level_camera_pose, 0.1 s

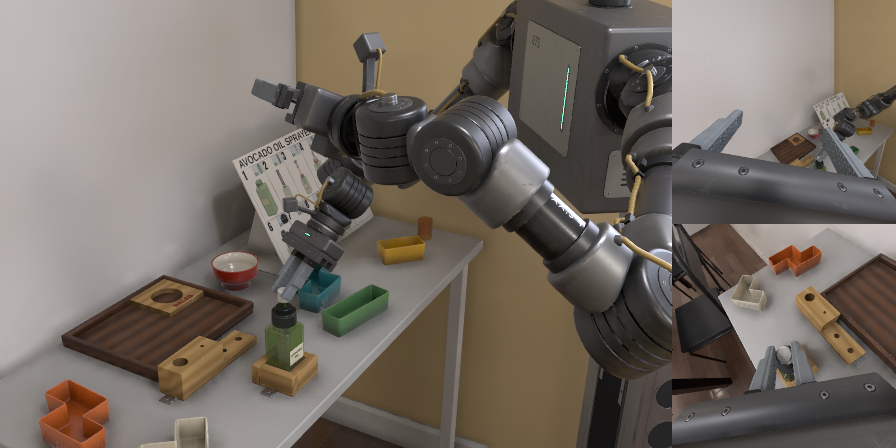R -90 707 1309, -54 74 -40, -59 0 80, 21. L -37 271 973, -47 7 88, 82 41 40, 110. Camera 1646, 0 40 91, 100 -1 0
R477677577446574460441500580021 L491568493453507588582541540110

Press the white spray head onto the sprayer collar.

R477676577447576461440500580000 L490568493453507588582541540110
